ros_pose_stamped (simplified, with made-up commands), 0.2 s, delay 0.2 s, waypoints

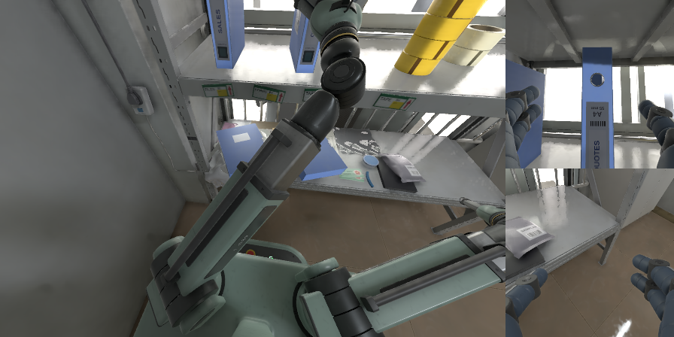R 384 -718 220, 58 -60 -55, -62 -76 18, 96, tips 0 -57 146, 12 56 147, -12 55 147. L 554 -63 711, 89 13 43, 16 -99 -4, 112, tips 0 65 146, 12 -64 147, -12 -64 147. Camera 34 11 741, 61 10 -79, 15 -99 0
right_pose: {position: {x: 0.3845, y: -0.7179, z: 0.2203}, orientation: {x: 0.843, y: -0.256, z: 0.413, w: 0.233}}
right_gripper: {position: 0.0958}
right_thumb: {thumb_x: 0.0000, thumb_y: -0.0574, thumb_z: 0.1458}
right_index: {index_x: 0.0115, index_y: 0.0557, index_z: 0.1466}
right_middle: {middle_x: -0.0115, middle_y: 0.0554, middle_z: 0.1469}
left_pose: {position: {x: 0.5538, y: -0.0632, z: 0.7113}, orientation: {x: -0.534, y: -0.025, z: -0.842, w: 0.078}}
left_gripper: {position: 0.1119}
left_thumb: {thumb_x: 0.0000, thumb_y: 0.0651, thumb_z: 0.1457}
left_index: {index_x: 0.0115, index_y: -0.0638, index_z: 0.1467}
left_middle: {middle_x: -0.0115, middle_y: -0.0640, middle_z: 0.1468}

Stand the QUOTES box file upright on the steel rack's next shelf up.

right_pose: {position: {x: 0.4020, y: -0.7206, z: 0.2143}, orientation: {x: 0.844, y: -0.253, z: 0.413, w: 0.230}}
right_gripper: {position: 0.1228}
right_thumb: {thumb_x: 0.0000, thumb_y: -0.0744, thumb_z: 0.1458}
right_index: {index_x: 0.0115, index_y: 0.0737, index_z: 0.1466}
right_middle: {middle_x: -0.0115, middle_y: 0.0744, middle_z: 0.1469}
left_pose: {position: {x: 0.5526, y: -0.0629, z: 0.7091}, orientation: {x: -0.536, y: -0.023, z: -0.840, w: 0.082}}
left_gripper: {position: 0.1117}
left_thumb: {thumb_x: 0.0000, thumb_y: 0.0648, thumb_z: 0.1458}
left_index: {index_x: 0.0115, index_y: -0.0648, index_z: 0.1468}
left_middle: {middle_x: -0.0115, middle_y: -0.0633, middle_z: 0.1460}
